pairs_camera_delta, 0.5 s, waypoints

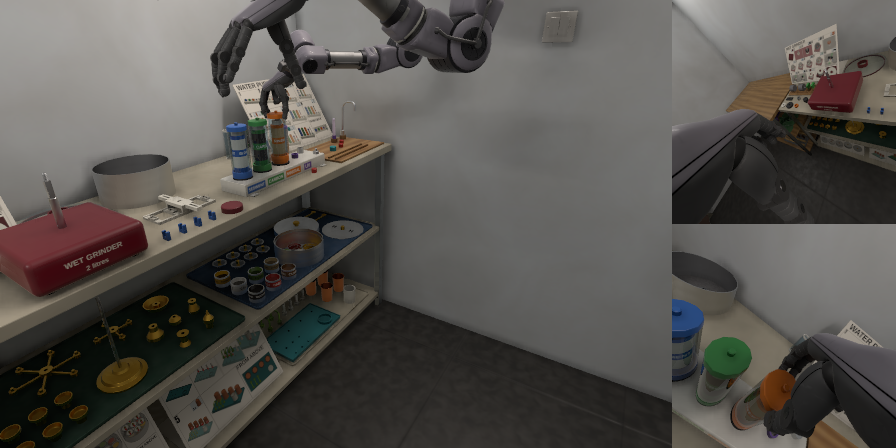R -191 -348 1304, 3 91 41, -84 -20 50, 52, tips 15 12 124, 23 79 125, 5 79 125, -12 42 56, -28 40 51. L -110 -212 620, 3 91 42, 94 -17 30, 96, tips 15 12 123, 26 -105 124, 5 -106 125, -16 -106 122, -40 -102 103. Base. Camera 1252, -3 -91 -42

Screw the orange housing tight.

R: position x=+1 y=+1 z=+1 rotation rx=+2.2 ry=+55.2 rz=+25.1 grip=-14 thumb thumb_x=+1 thumb_y=+14 thumb_z=-2 index index_x=-1 index_y=-8 index_z=-1 middle middle_x=+0 middle_y=-8 middle_z=-2 ring ring_x=+0 ring_y=-1 ring_z=+0 little little_x=+0 little_y=+0 little_z=+0 | L: position x=+0 y=+0 z=+1 rotation rx=+0.1 ry=+0.0 rz=+0.0 | base forward=+0 left=+0 turn_left=+0.0
